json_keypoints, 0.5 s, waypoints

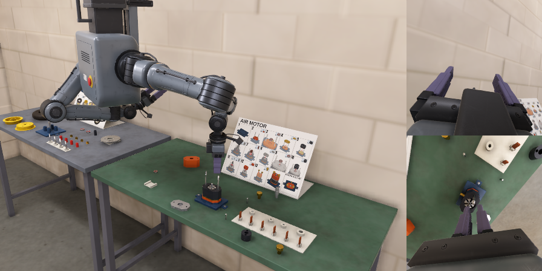R 318 -346 1020, 1 0 -100, -50 -87 0, 16. L 328 233 1246, 86 0 51, 0 -100 0, 94. Base. Camera -401 -1396 1640, 49 80 -35, 85 -52 2
{"right": {"points": [317.6, -346.3, 1140.1, 327.3, -330.3, 1020.2, 309.3, -361.7, 1020.0]}, "left": {"points": [225.1, 232.5, 1184.5, 328.2, 175.6, 1245.9, 328.0, 289.6, 1246.1]}, "base": [0.0, 0.0, 0.000]}

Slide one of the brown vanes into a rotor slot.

{"right": {"points": [339.6, -460.4, 1108.7, 336.8, -441.9, 988.8, 342.8, -477.6, 988.7]}, "left": {"points": [225.1, 232.3, 1184.7, 328.4, 175.6, 1246.0, 328.0, 289.6, 1246.2]}, "base": [0.1, 0.0, 0.000]}
